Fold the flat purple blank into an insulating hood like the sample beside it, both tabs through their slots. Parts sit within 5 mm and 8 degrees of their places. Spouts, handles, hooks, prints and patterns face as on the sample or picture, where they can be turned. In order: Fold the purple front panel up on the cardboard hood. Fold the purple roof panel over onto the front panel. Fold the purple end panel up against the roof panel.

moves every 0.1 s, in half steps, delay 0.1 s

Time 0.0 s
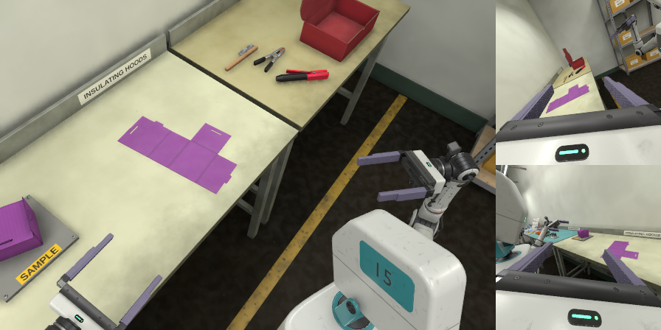C555 R600702385401507485487527596128e673772389 L460708329553507584578533448128e464758241

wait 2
B501500499
B502500498
B503500497
B504500497
B505500496
B506500495
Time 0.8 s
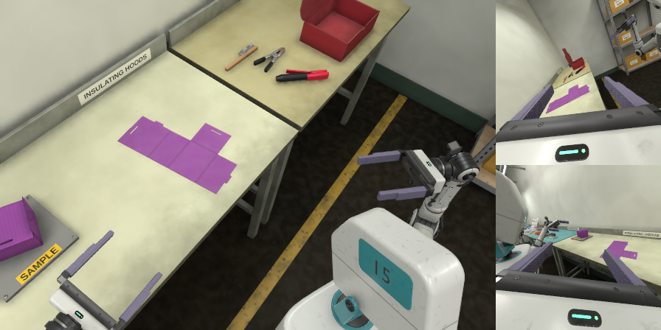C555 R600702386401507486488527596128e673772390 L459708332554507584578533447128e463758244

B507500495
B507500494
B508500493
B509500493
B509500493
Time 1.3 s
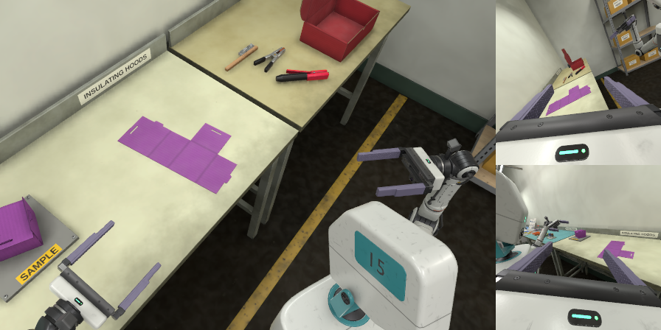C555 R600702389401507488490527596128e674772391 L459708337556507583577533445128e460758249

B509500492
B510500491
B511500491
B511500491
B510500491
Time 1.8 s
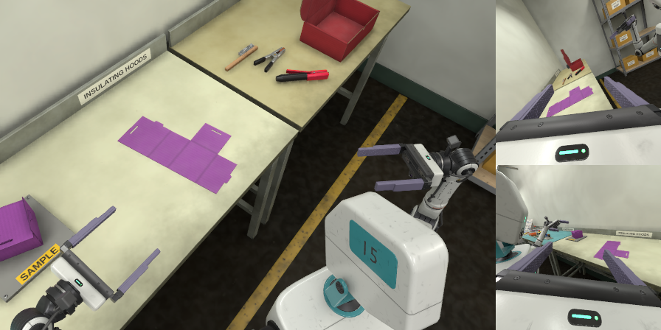C555 R601702394401507491493527596128e674772394 L457708347558507581575533443128e455758259

B510500492
B511500492
B511500491
B510500491
B509499492
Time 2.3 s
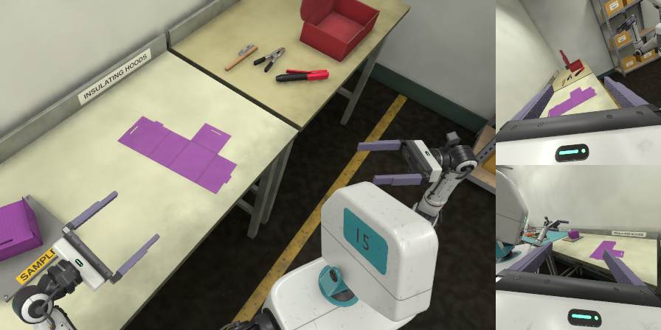C555 R601702399400507494496527596128e675772396 L456708357561507579573533440128e452758269

B509499493
B509500493
B508501493
B507500494
B507500494
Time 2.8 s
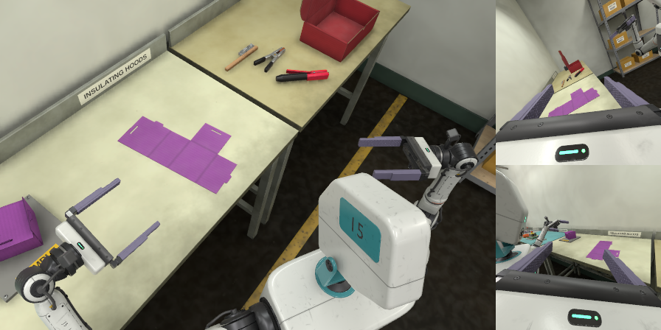C555 R602702402400507497499527596128e675772397 L456708364563507577571533439128e449758275

B506500495
B505500496
B504500497
B503500497
hold
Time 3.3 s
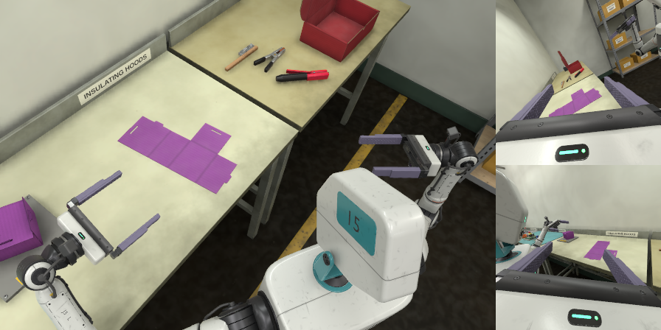C555 R602702405400507499500527596128e675772399 L456708369564507576570533437128e448758280

hold
hold
hold
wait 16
R500498500 L500498500
R500488500e500488500 L500488500e500488500
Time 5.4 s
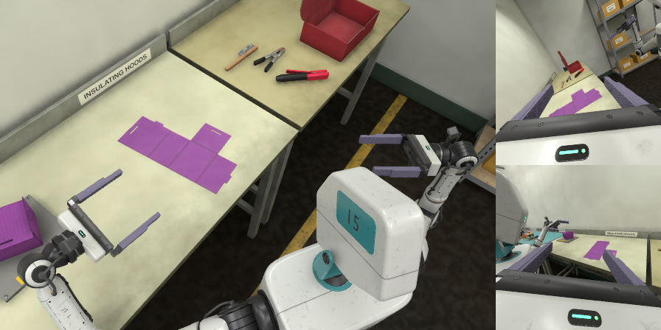C555 R602702405400507499501527596128e676772399 L456708369565507576570533437128e447758281

R500474500e500476500 L500474500e500476500
R500464500e500464500 L500464500e500464500
R500456500e502454500 L500456500e498456500
R500448500e504448503 L500448500e498448500
R500450500e504450503 L500450500e498450500
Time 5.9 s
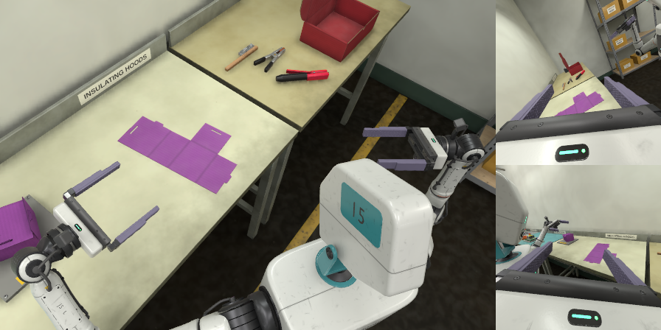C555 R602693405400507499501527596128e676764399 L456698369565507576570533437128e447750281

R500460500e500460500 L500460500e500460500
R500464500e498464498 L500464500e500464500
R500460500e500462500 L500462500e500460500
R500462500e500462500 L500462500e500462500
R500462500e500462500 L500462500e500462500
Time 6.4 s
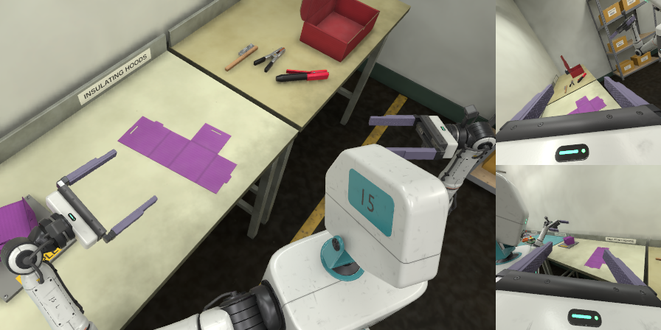C555 R602680405400507499501527596128e676750399 L456686369565507576570533437128e447736281

R500462500e500462500 L500460500e500460500
R500460500e500462500 L500460500e500460500
R500462500e498462500 L500462500e500462500
R500460500e500462500 L500462500e500462500
R500464500e500464500 L500464500e500464500
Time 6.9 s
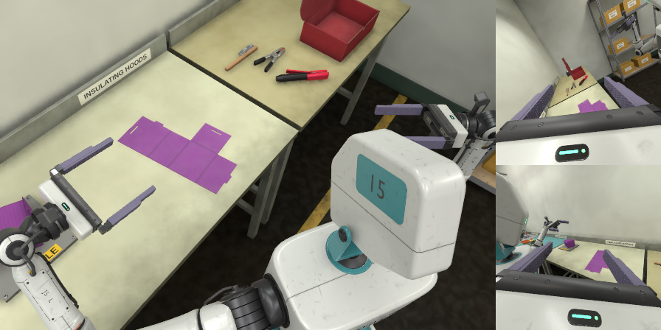C555 R602670405400507499501527596128e676741399 L456676369565507576570533437128e447727281

R500464500e500464500 L500464500e500464500
R500468500e496468497 L500466500e502468502
R500476500e492478497 L500476500e504476503
R500490500 L500490500
hold
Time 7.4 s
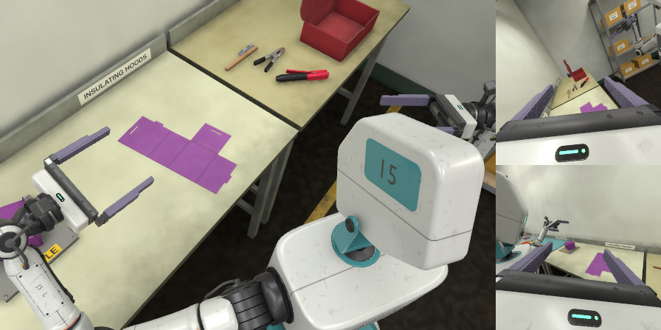C555 R602662405400507499501527596128e676732399 L456668369565507576570533437128e447718281

hold
hold
hold
hold
B506500504
B519500511
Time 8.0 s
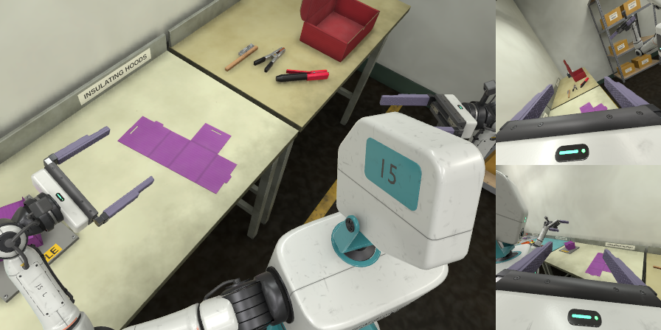C555 R602662405400507499501527596128e675732400 L456668369565507576570533437128e447718281

B534501520
R495502507 B546501528
B554501533
L498500500 B557502535
B555502534
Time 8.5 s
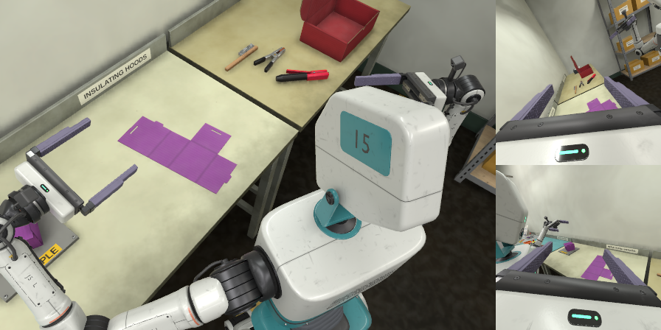C555 R584662427401507489492527596128e654732432 L441668377557507582576533444128e441718290

B548502530
B537501523
B523500514
L505498497 B508500507
B500500510
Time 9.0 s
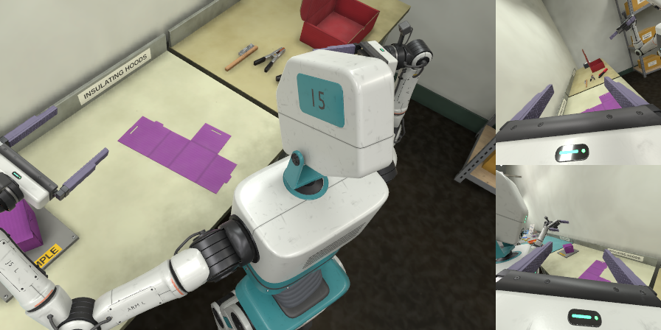C555 R565662446402507481483527595128e638732452 L427668384550507586580533451128e435718295

B498500523
B499500538
B500500552
R498500500 L498500498 B501500562
B501500568
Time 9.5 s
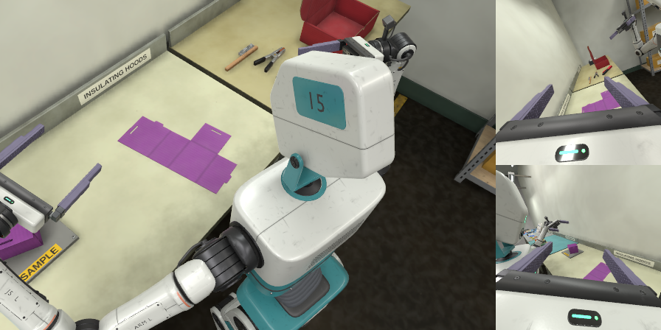C555 R555662445405507470473527593128e627732460 L425668369540507591585533460128e442718282

B500500570
L500500498 B500500568
B500500562
B500500552
L499500504 B500500540
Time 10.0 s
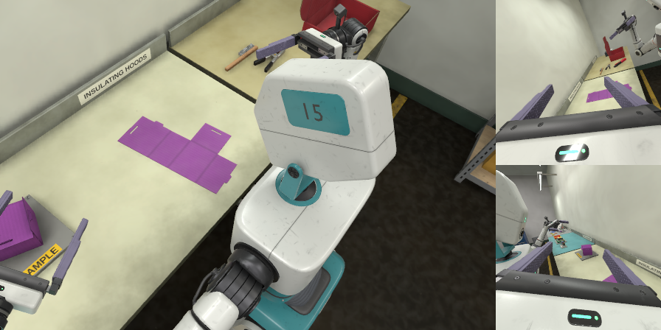C555 R530662440416507447450527583128e596732473 L424668333515507599593533483128e463718254

B500500526
hold
R502500502 L501500504
hold
hold
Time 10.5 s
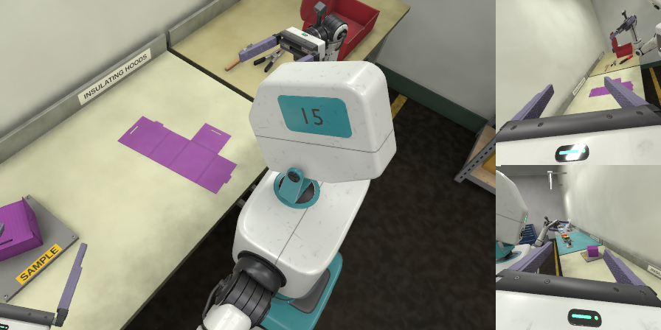C555 R523662438420507440444527578128e586732476 L426668322507507599594533491128e471718246

hold
R489526494511498496491 L497514530494504499460
R476554488522494490500 L495528562489506496460
R472566487525494486500 L494534578489506496460
R472564485525494486500 L495540582489508496500e488462500
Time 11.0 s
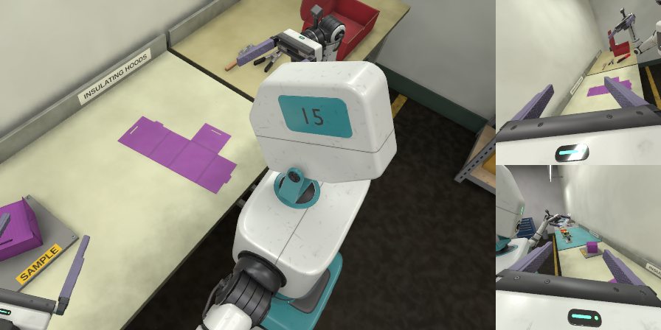C555 R520669436422517439443521579119e586732476 L425672331511512599594531486128e470713246

R472566485527494486500 L499546585487508496460e478472512
R470570487529492487500 L500550589487506496460e464496532
R468574488529492487500 L506554594487506496460
R467574490529494487500 L512558594489506496460
R469574490529494485500 L516560590489506496460
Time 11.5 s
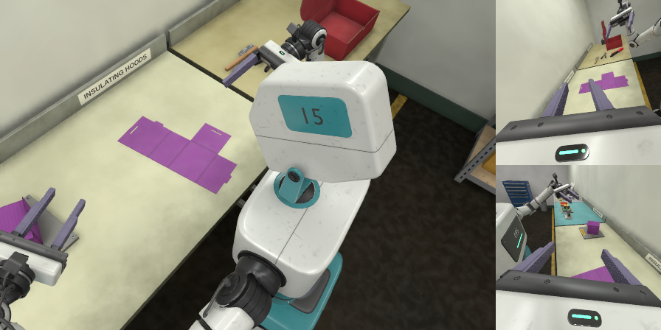C555 R512687432429539441439509579119e586730477 L425684353518523596594525476043e463711252

R472572489529494485500 L521562587489506496477
R469572490529492487500 L525562586491506496500
R469572490529492487500e475490506 L530564581491506496500
R473572489529494487500e469492503 L535566577491504496500
R475570490529494487500 L540566574491504496500
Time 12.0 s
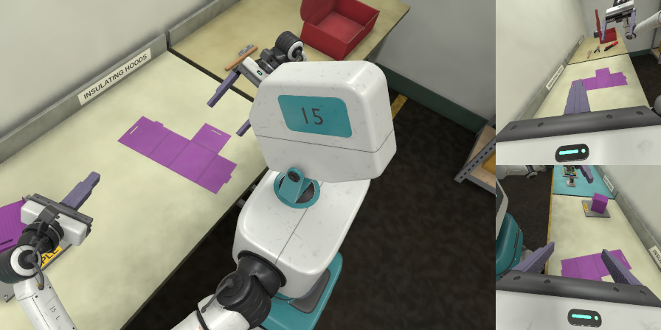C555 R503709429441566453434495575119e581726479 L432703379526532591593518467000e454720267

R477568490529494487500 L544568571491506496500
R480568488529494485500e472476509 L547568569491506496500
R484568489529492485500e474476510 L552570564490504498500
R490564490529492487500e469482505 L555570558490504498500
R494560491529494487500e463480502 L559570555491506496500
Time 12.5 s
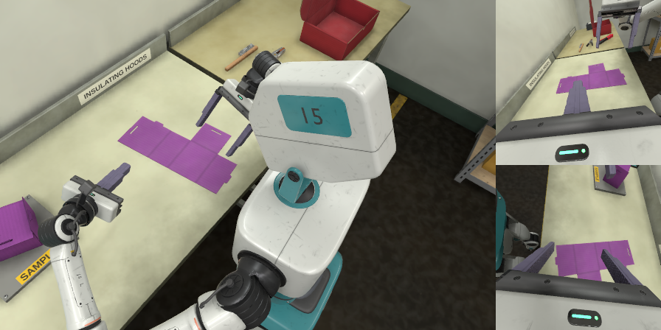C555 R498728426454584470427484567119e572722480 L445722398531540586592512462000e452727278

R497560491529494487500e465478502 L562570554491506496500
R503556492529492487500e467476502 L565572548491506496500
R509552495529492485500e463474502 L567572544491504496500
R514548499529494485500e464472500 L570570539491504496500
R518544499529494487500e464474498 L571570535491506496500
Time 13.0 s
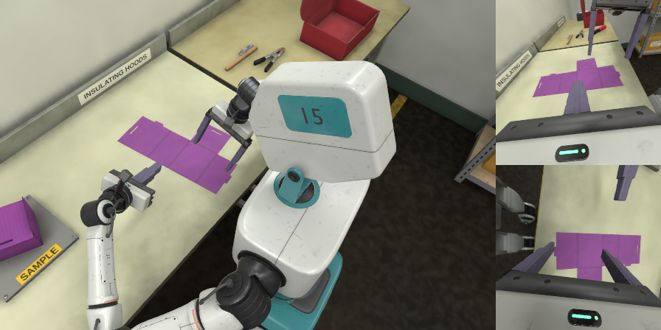C555 R498744424467594493421477556119e562715480 L463741412537546581590505456000e452734288

R520540502527492486500e464474496 L564560530492506499500
R520536504527492486500e461474493 L551548523492504499500
R514524502520496491500e469480492 L530528513
R506510501509498495500 L509512504
hold
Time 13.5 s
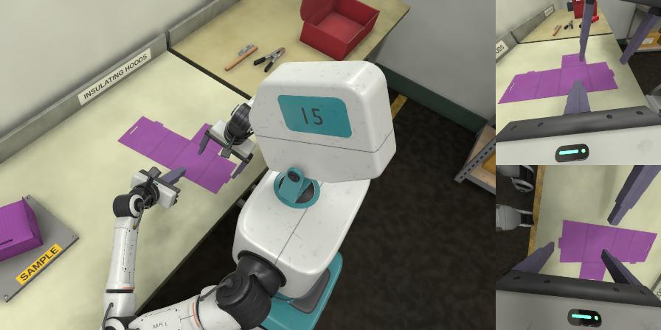C555 R502752425477596512415474546119e554710479 L476754418541550576588500453000e454739294

hold
R497526504492500488500e511494506 L510520522
R495552507486500477500e513486506 L521538542500502500500
R494560511486502475500e506488503 L520546538
R494554509487502479500 L508544522
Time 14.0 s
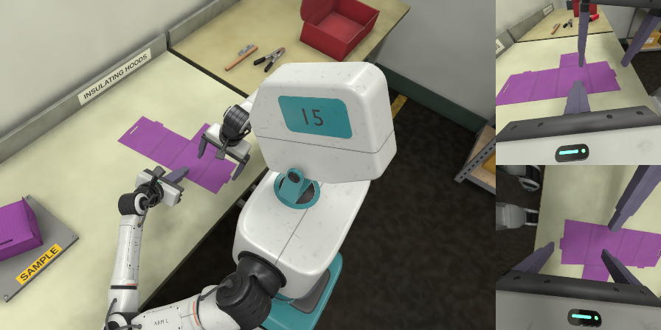C555 R502760426488599507413487547119e555707479 L479759424542550576587500452000e456742300

R495542503492500488500 L503536507
R498528502497500495500 L502526502
R498514500 L500516500
hold
hold
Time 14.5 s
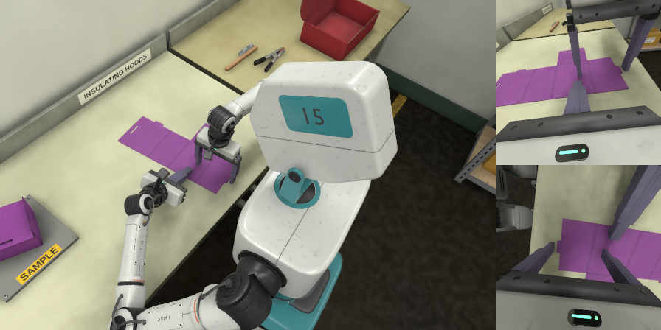C555 R501767427498600502412497548119e555710479 L480765426542548577588501452000e457744300

R493506503 L500518498
R487504506
R484502507
R485500505
R489490504
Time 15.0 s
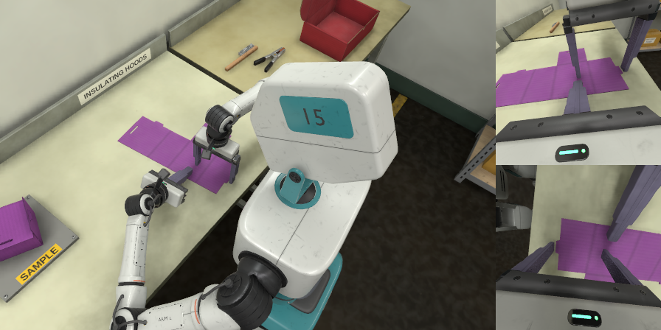C555 R500767427498600501412498548120e554710479 L480765426542548577588501452000e457745300

R493480505
R491468505
R486460508
R480454511
R473450515
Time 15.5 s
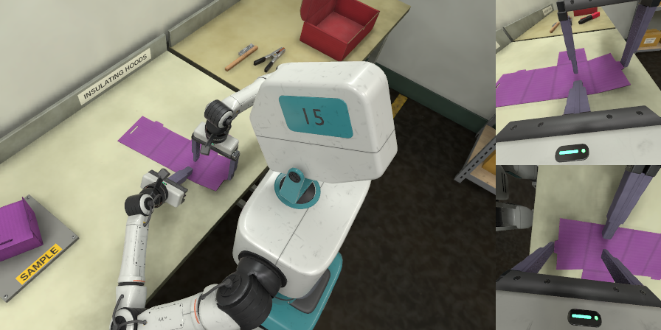C555 R499762428498600502412497548120e553707479 L480765426542548577588501452000e457745300

R462450520e488454500
R453454526e484450497
R444464531e479466492
R439476534
R433490537
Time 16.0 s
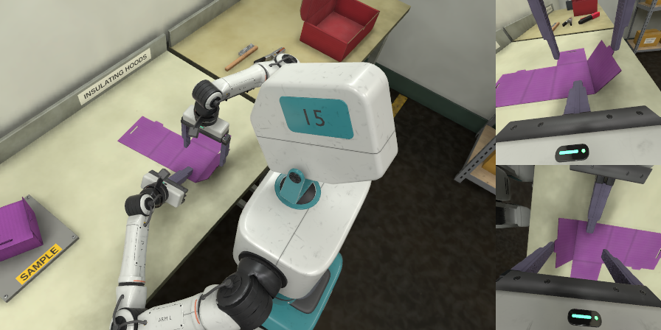C555 R490749433499600501412498548120e548697478 L480765426542548577588501452000e457745300

R433506537
R441518532
R453524526
R462514522
R469488517
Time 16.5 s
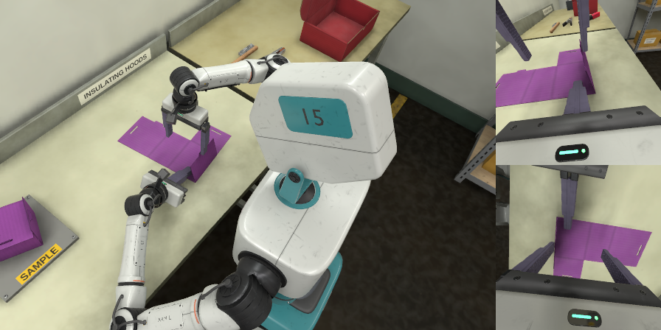C555 R475749441499600501412498548119e541697474 L480765426542548577588501452000e457745300

R475478514
R482478511
R491486506
hold
hold
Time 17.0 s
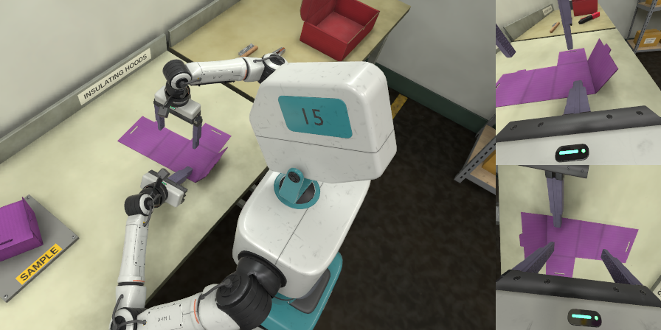C555 R470744444497600502412496548119e539694472 L480765426542548577588501452000e457745300

hold
hold
hold
R498502502
hold
hold
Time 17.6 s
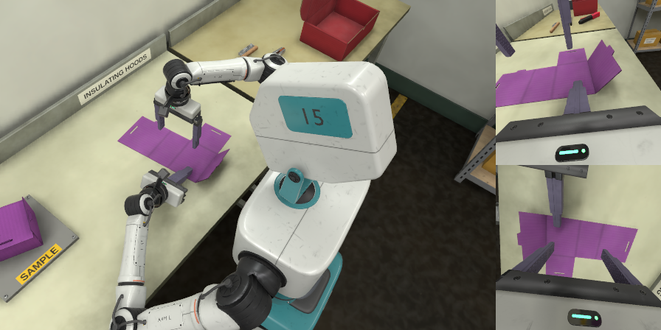C555 R470744444496600502413496548119e539694472 L480765426542548577588501452000e457745300

hold
R484500509 L500504498498500500500
R468498519498500498500 L499490496500500500540
R455498524497500495500 L489486482500500500540
R450502528499500496500 L482488464500500500540
R448510527498500498500 L487496449500500500540
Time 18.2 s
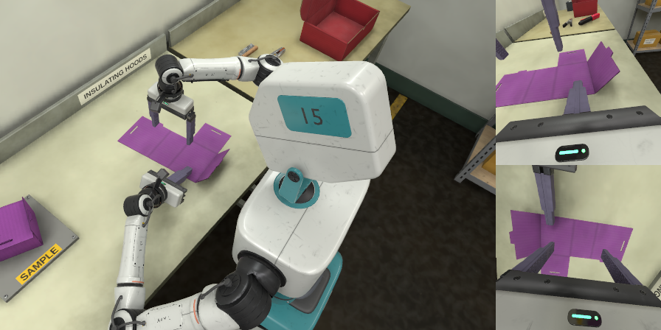C555 R462744448499600500412499548119e532693468 L479763423542548577588501452012e457744296

R450518528498500498500 L500500445498500502540
R452528528498500498500 L522500455498500500528
R455538526500500498500 L545502465498502500500
R460546521500500498500 L554502471
R466548518500500498500 L553502479498500500500
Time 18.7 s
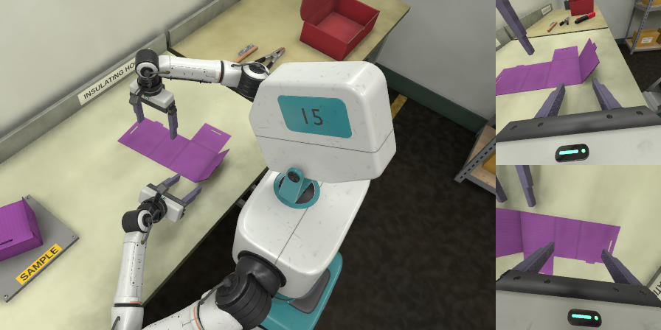C555 R451750455502600499412502548119e524694459 L482763412542549577588501452069e458742286

R471548517500500500500 L542504501
R475546514500500500500 L532504524498500500500
R480540511 L526502535
R484528507500500500500 L520504534
R493514505 L512508522
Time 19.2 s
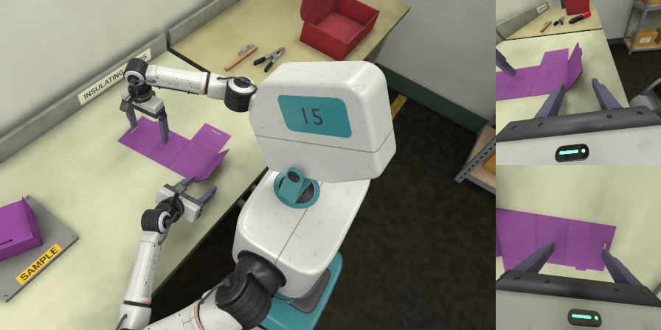C555 R443763459504600498413505548119e514698446 L494764415542550576588500452069e459745291

L506512511
L503510505
hold
hold
L500504498498500500460
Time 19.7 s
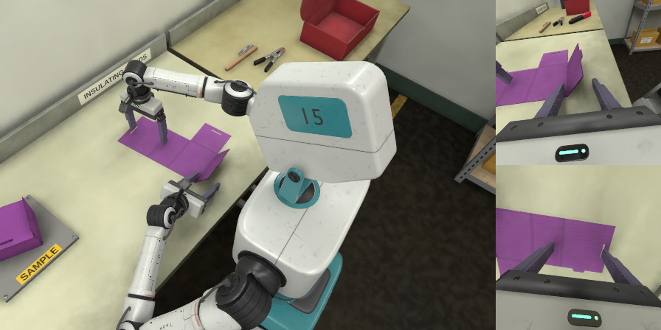C555 R443764459504600498413504548119e513698446 L495765417541549576588501452069e460747293

L498504498498500500460
L498504500498500500460
hold
L504506499498502500460
R500500500 L505506497498502500471
hold
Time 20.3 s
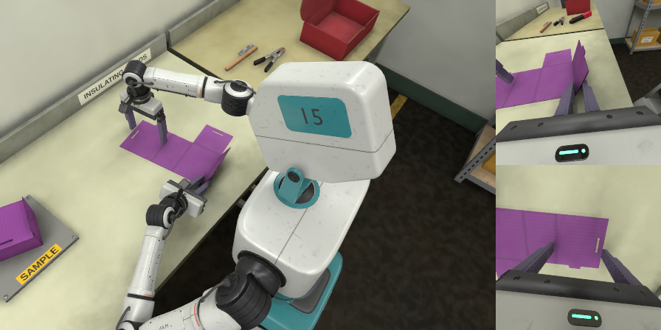C555 R442764459504600498413504548119e513698446 L494765417541550576588501452010e460746293

hold
hold
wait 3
R498500500
hold
hold
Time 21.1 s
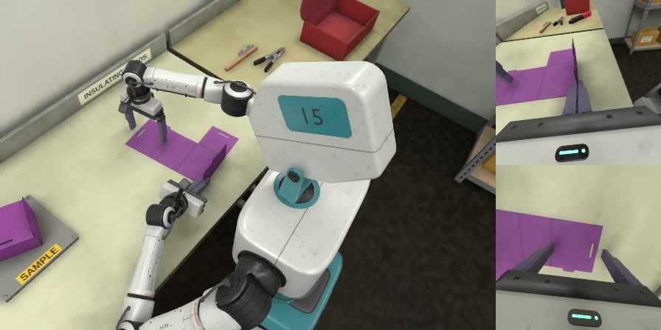C555 R442764459504600498413505548119e513698445 L495765417541550576588501452001e460746293

hold
R506508501 L502506498
R510518502 L500506498
R508522501
R504516499
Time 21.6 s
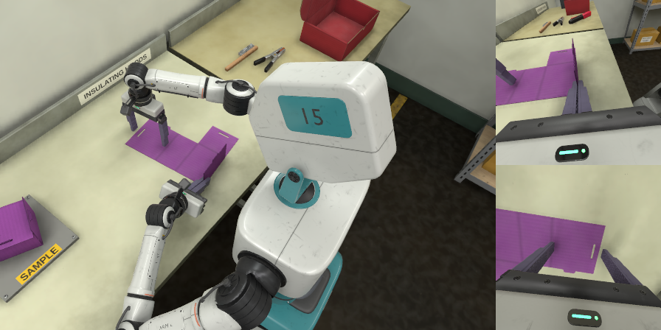C555 R444767459504600498413504548119e515700448 L495765417542550576588501452001e460746293

R507510495
R516506493
R516506491
R511502494
R509492495
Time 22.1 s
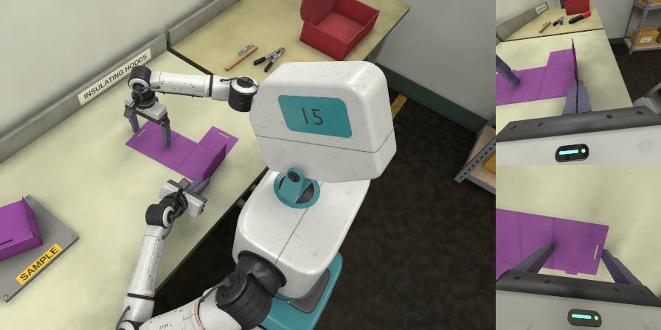C555 R445767459502600499413503548120e518701453 L495765417542550576587501452001e460746293

R509480494
R510460492
R514446490
R521436485
R523440484
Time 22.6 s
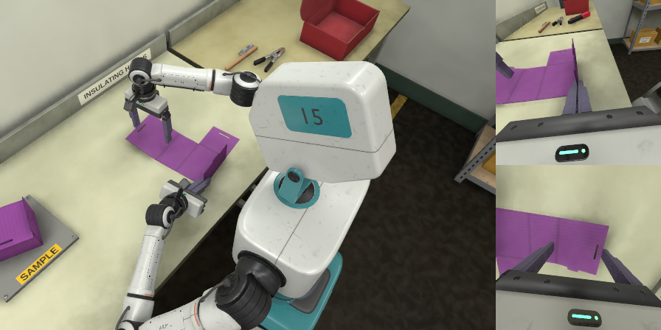C555 R447758458503600499413503549120e520697455 L495765417542550576587500451001e460746293

R498474498
R471518513
R469562515
R484584509
R495560505
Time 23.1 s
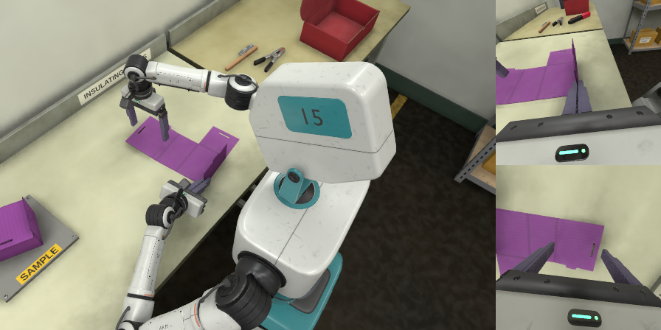C555 R444763459504600497413505548119e515698449 L495765417542550576587500451001e460746293

R498520502
hold
R500500502
hold
hold
R509498495 L498506500
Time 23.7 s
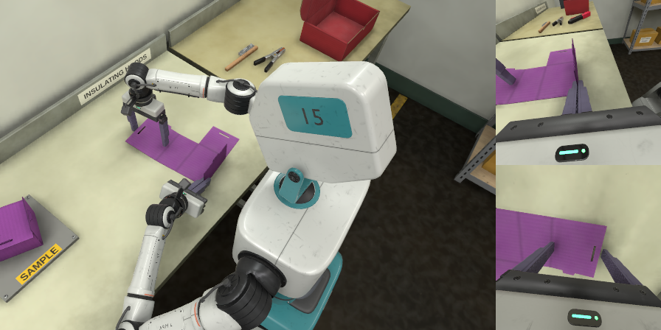C555 R444766459504600498413504548119e515699448 L495765417542550576587500451001e460746293

R520490489 L500506498
R524466488
R525442484
R537426476
R550422468
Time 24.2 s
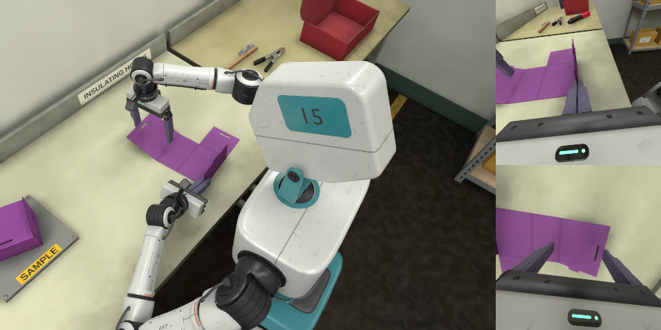C555 R449756457502600499413503549121e521697456 L495765417542550576587500451001e460746293

R564428463497500493500
R570442460494500491500e533466530
R561484464494498491500
R548528472494498491500
R538558478494500491500
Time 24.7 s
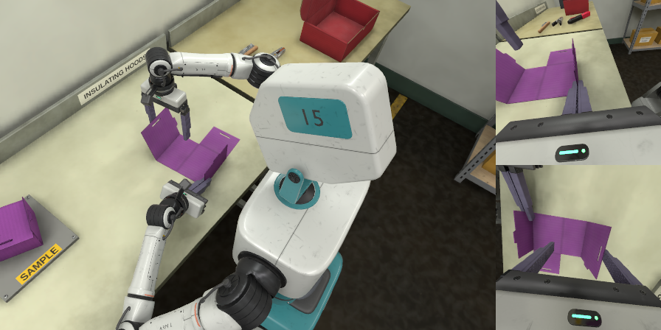C555 R464743448506600497413507548119e531690466 L495765417542550576587501451001e460747293

R532568481495500491500
R527570485495500491500
R521564487495500493500
R514532492497500495500
R509496495
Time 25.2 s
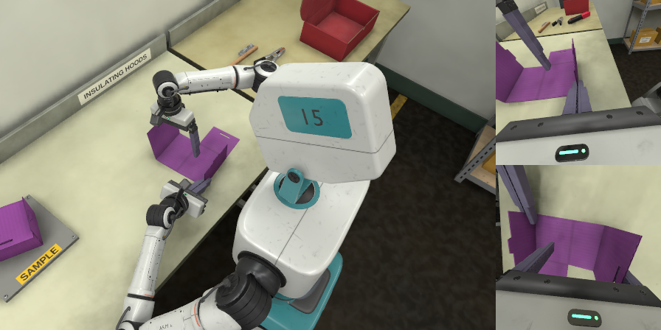C555 R472761444513599493414515548119e535699470 L495765417542550576587500451001e460747293

R511470494
R518458489
R527452485e516472511
R536450478e518460511
R550454472498500498500e526462515
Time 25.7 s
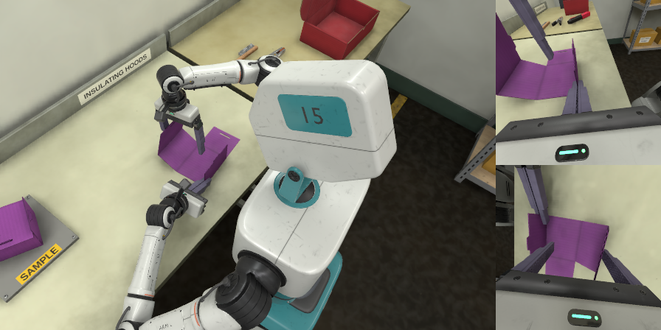C555 R477749441513599493414514548120e538693472 L495765417542550576587500451001e460746292

R559462466e532464516
R566474463e536466517
R563482465e536480517
R538472480e519484507
R509452495e503472496
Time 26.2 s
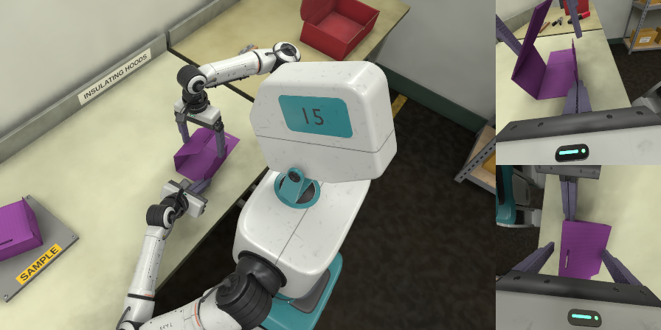C555 R492741432513599493414515548119e547685476 L495765417542550576587500451001e460746293

R498440500e498454489
R503444496e505458493
R522482490501500504500e520478504
R540524479506500511500e534504516
R550546472509500516500e541514521
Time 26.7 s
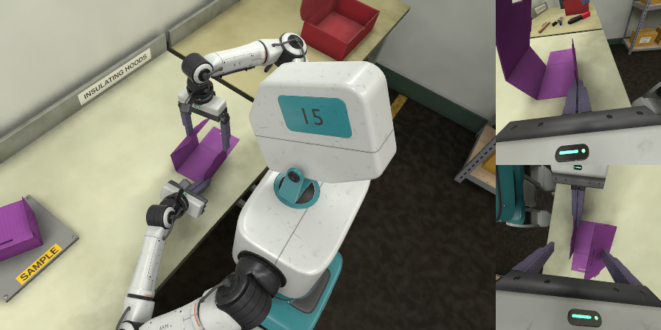C555 R497734430509599495413511548119e551678476 L495765417542550576587500451001e460746293

R550550472509500518500e540512517
R541550477509500516500
R531544483508500514500
R518526491
R505508497500500502500
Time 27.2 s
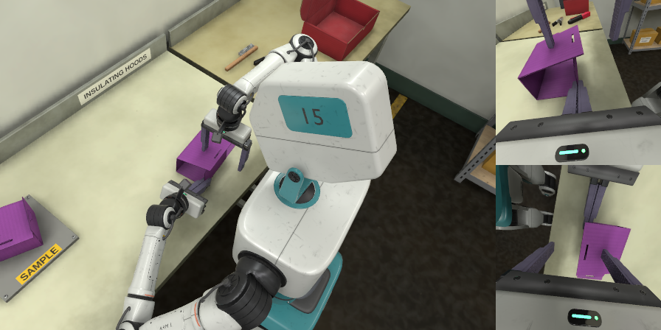C555 R507745424495600503413495548119e558681480 L495765417542550576587500451001e460746293

hold
hold
hold
R496508501
R493512503
R493512503
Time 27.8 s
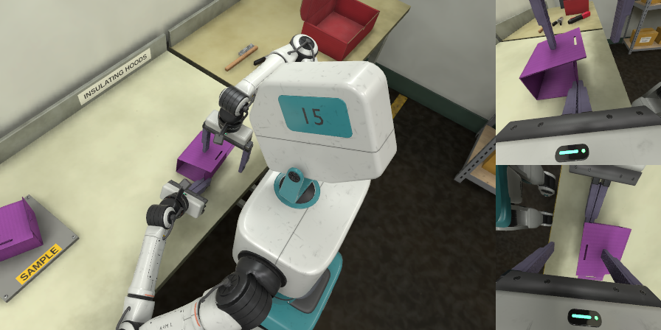C555 R506746424495600502413495549119e558682480 L495765417542550576587501451001e460746293

R495508503
R496506501
R493506503
R493506503
R493506505
